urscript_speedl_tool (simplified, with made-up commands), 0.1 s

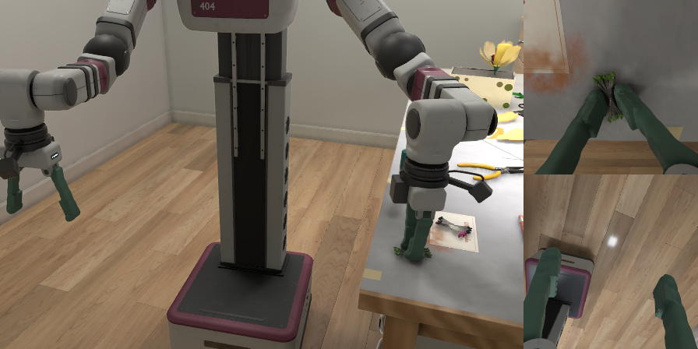R -381 401 726, 0 100 0, -97 0 23, 100. L 245 424 645, 0 100 0, -6 0 -100, 10. Camera 438, 0 42 91, 100 0 0

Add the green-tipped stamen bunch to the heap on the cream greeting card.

right: speedl(in_tool([0.000, 0.000, 0.000, 0.00, 0.00, 0.00]), a=5)
right: rq_move(0)
left: speedl(in_tool([0.009, -0.006, -0.025, 0.00, 0.00, 0.00]), a=5)
left: rq_move(235)
